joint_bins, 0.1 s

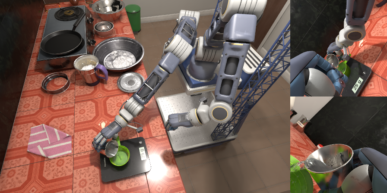R joints -62 76 -32 62 23 -25 19, 774 439 88, 49 40 -77, 69 36 63, 55, tips 14 6 105, 18 74 105, 3 74 105, -11 73 102. L joints 67 27 -1 121 72 55 -139, 491 455 180, 23 -6 -97, -94 25 -24, 0, tips 18 -37 67, 14 -40 105, 6 -36 62, -8 -33 56. Torso joints 562. Camera 666 758 820, -14 -59 -79, -97 22 0

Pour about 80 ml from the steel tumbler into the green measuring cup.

126 129 125 128 131 127 126 127 128 128 128 128 128 128 128 128 128 128 128 128 128 128 128 128 128 128 128 0 128 128 128 128 128 128 128 128 128 128 128 128 128
